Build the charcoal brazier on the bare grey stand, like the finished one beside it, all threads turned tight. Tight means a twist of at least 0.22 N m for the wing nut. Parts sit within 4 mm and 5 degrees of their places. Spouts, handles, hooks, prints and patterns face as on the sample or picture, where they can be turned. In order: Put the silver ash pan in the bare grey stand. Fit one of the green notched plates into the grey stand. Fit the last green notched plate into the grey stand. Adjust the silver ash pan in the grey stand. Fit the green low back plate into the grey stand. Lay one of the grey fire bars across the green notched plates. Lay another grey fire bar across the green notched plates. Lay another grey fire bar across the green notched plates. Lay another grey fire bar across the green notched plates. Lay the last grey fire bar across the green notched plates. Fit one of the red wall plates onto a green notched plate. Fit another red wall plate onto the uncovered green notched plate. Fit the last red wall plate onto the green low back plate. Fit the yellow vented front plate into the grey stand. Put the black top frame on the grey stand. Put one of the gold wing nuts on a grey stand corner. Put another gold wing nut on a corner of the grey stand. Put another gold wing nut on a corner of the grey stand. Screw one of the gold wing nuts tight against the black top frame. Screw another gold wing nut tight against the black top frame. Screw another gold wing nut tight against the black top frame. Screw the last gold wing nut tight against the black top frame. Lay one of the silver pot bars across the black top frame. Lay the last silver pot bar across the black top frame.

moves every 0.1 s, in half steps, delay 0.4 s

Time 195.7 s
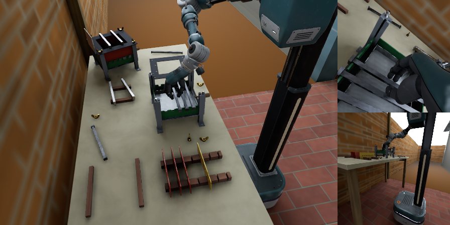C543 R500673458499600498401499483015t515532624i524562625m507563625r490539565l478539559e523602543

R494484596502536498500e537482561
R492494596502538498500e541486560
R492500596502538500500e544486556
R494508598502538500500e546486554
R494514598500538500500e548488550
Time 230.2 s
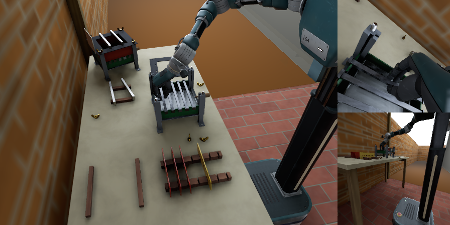C543 R485672456500600501401500488005t514536625i524556626m506557625r490543556l478542551e554592522

Rt501496500m500503500r500499502l500500503
Rt501498499i500503499r500498506l500499504
Ri500500499r500499504l501497504
Rt501500500m501503501r500498506l501498504
Rr500499505l501499504
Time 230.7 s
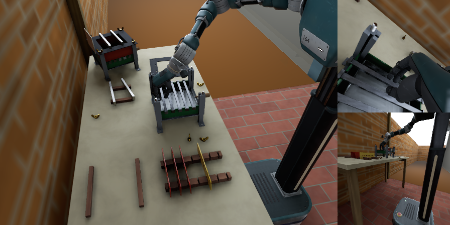C543 R485672456500600501401500488014t514532625i524561626m506561625r490543556l478541552e554592522

hold
R502500498
Rm500504501r500500501l500500501
R502496498t500501500i500498500m500501500
R502478496t500505499m500498500
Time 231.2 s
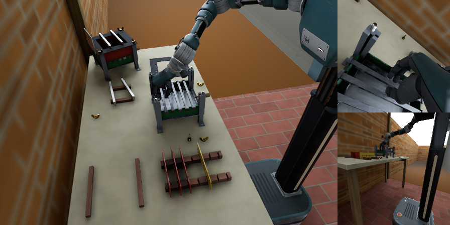C543 R485672456500600501401500488015t515531624i524562625m506561625r490540564l479539558e554592522

R503454490t501512497i499495499m500494498r500500498l500501498
R511434469t499500500i500499500m500499500r499500500l501500500
R516422445500498502500t500496501r500500501e483468487
R522418430m500503501l500500501
R522426422i500501500
R525454410500498500500
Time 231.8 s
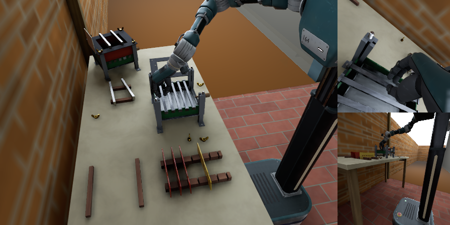C543 R486666454500600501401500488004t516539623i523559625m506558624r490540565l479539559e554590523

R528486400e461502435
R531514394500498502500e460514421
R529528394500498502500
R528536396500496502500
R528540400
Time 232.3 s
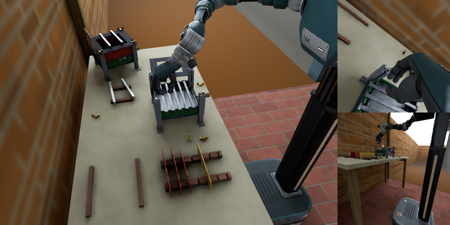C543 R491649434499600500401499487013t515533624i524560625m506561625r490540566l479539560e547584515

R530544402498498502500e483534408
R530546400e489532409
R528546400500498502500e496534405
R528544402500498502500e504538406
R528542404e510534406
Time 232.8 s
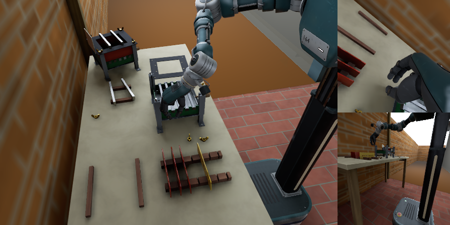C543 R498658406498600501401498484013t515533624i523560625m506561625r490540566l479539560e539591492

R525542410498498502500
R520534427
R516526451500498502500
R510512475
R505504492
